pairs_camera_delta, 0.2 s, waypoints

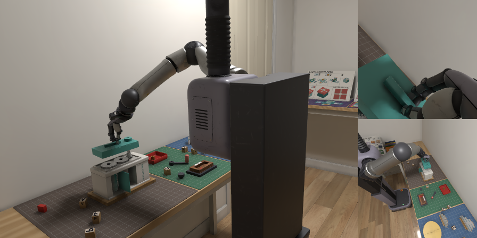R -249 87 1156, 3 98 21, -73 -12 68, 7, tips 14 28 104, 19 48 105, 6 47 104, -8 36 47. Base. Camera 552, -5 -97 -23

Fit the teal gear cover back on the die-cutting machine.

position x=+1 y=+17 z=+4 grip=-7 thumb thumb_x=+1 thumb_y=+17 thumb_z=-6 index index_x=-1 index_y=-10 index_z=-4 middle middle_x=-1 middle_y=-6 middle_z=-3 ring ring_x=+0 ring_y=-1 ring_z=+1 | base forward=+0 left=+0 turn_left=+0.0
